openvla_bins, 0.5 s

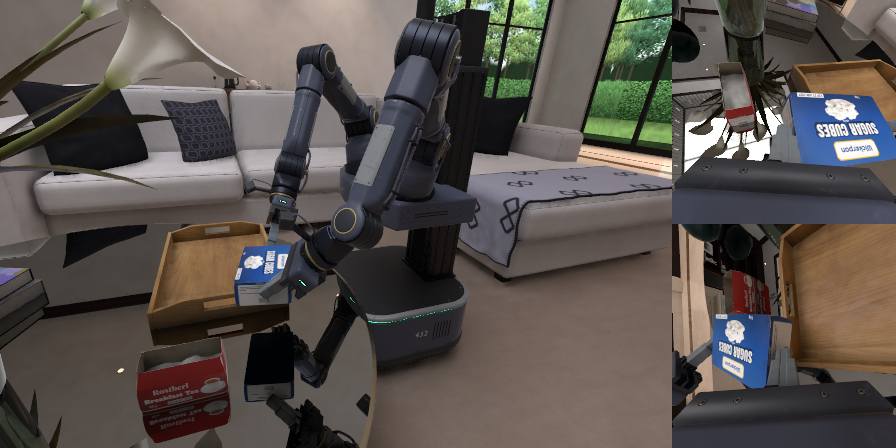R -162 60 827, -18 93 -30, -28 25 93, 0. L -131 127 645, -75 55 38, 6 -51 86, 0. Camera 506, 3 -93 -37

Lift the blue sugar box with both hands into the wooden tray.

81 101 192 127 155 137 0 61 101 191 129 155 138 0
